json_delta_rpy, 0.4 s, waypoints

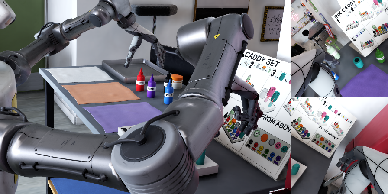R 588 -268 174, 0 0 -100, 100 5 0, 62, tips 12 12 134, 26 90 135, 7 89 135, -11 43 71. L 567 305 182, 0 0 -100, -100 0 0, 104, tips 9 10 133, 25 -112 135, 6 -113 135, -11 -113 131. Base. Camera 112 -1051 525, 31 90 -31, 95 -31 6

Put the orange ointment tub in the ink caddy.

{"right": {"position": {"x": -20.7, "y": -62.6, "z": -0.3}, "rotation": {"roll": -0.3, "pitch": 0.0, "yaw": -0.2}, "thumb": {"thumb_x": 0.3, "thumb_y": 0.6, "thumb_z": 0.0}, "index": {"index_x": 0.0, "index_y": -0.5, "index_z": 0.0}, "middle": {"middle_x": 0.0, "middle_y": -0.1, "middle_z": 0.0}, "ring": {"ring_x": 0.0, "ring_y": 0.0, "ring_z": 0.1}}, "left": {"position": {"x": -0.6, "y": 0.0, "z": 0.3}, "rotation": {"roll": 0.1, "pitch": -0.1, "yaw": 0.0}}, "base": {"forward": 2.6, "left": 27.8, "turn_left": 2.8}}
